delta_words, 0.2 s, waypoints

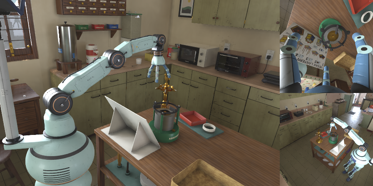R 147 437 1357, 8 99 -7, 75 -10 -65, 142, tips 0 -82 147, 71 41 147, -71 41 147. Base. Camera 846, 2 38 93, 100 -5 0

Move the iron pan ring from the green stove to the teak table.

R right 18 down 15 near 16 tipnear 2 cw 5 tipright 1i500500500m500500500 B500500500
